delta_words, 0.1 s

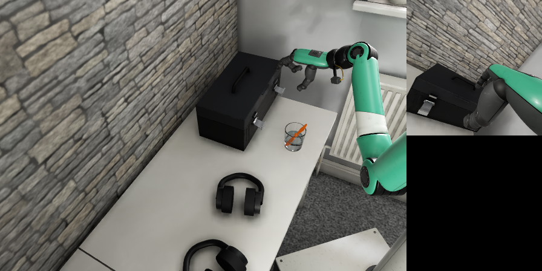R 253 768 967, -34 90 27, -70 -44 56, 57, tips 21 5 153, 21 110 155, 9 55 93. Camera 1035, -6 74 67, 100 9 0

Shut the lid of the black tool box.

done
